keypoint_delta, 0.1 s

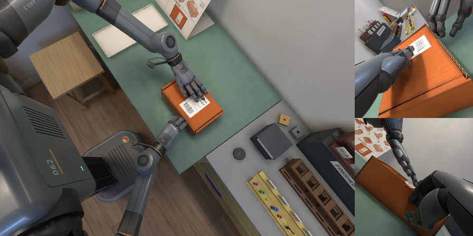R 39 761 158, 43 74 51, 47 -67 58, 20, tips 17 28 124, 25 66 124, 6 65 124, -14 65 121. L 72 762 327, 12 99 -9, -71 15 69, 28, tips 58 -103 74, 33 -142 98, 6 -153 101, -22 -144 97. Base. Camera 1595, 5 97 23, 100 -6 0

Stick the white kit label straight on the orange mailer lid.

R504504503498503498503497503t500500500i500500500m500500500r500500500 L500508493498497498476505519t500500500i500501501m500520517r501500500 B500500500
